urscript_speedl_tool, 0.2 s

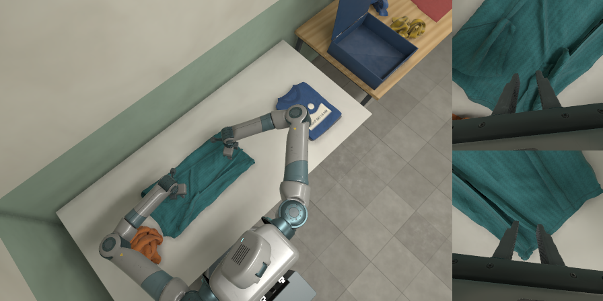R 17 1531 543, 4 100 -3, 20 2 98, 37. L -265 1531 301, 4 100 -2, 100 -4 8, 34. Base. Camera 2425, -1 94 35, 100 1 0

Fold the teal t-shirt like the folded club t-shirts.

speedl(in_tool([0.110, -0.015, -0.008, -0.04, 0.06, -0.46]), a=5) # right
rq_move(181) # right
speedl(in_tool([0.006, -0.073, -0.003, 0.06, 0.02, -0.68]), a=5) # left
rq_move(187) # left
set_base([0.000, 0.000, 0.00])
